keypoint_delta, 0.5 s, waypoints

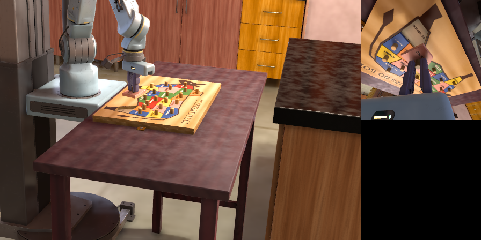R -128 487 1603, 0 100 0, -75 0 67, 11. Base. Camera 575, 2 35 94, 100 -5 0

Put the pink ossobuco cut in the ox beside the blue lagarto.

R479531476498501505502501495
